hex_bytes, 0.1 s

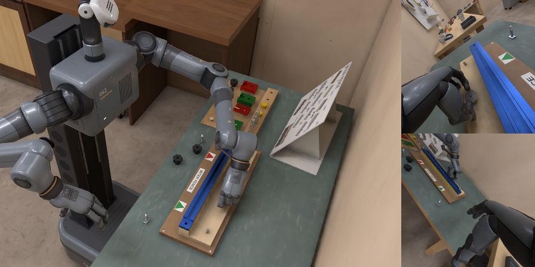R -272 997 664, 0 100 0, 100 0 -9, 96, tips 17 -13 122, 29 106 123, 6 107 125, -18 107 121. L 153 1155 848, -3 100 1, 26 -1 97, 12, tips 17 -25 108, 26 -65 109, 6 -44 66, -13 -42 59. Camera 1179, 4 70 71, 100 -6 0

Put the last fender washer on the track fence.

800800800800800800000800800800800800800800800800800800800800800800800800800FFF800800800800800800800800800800800800
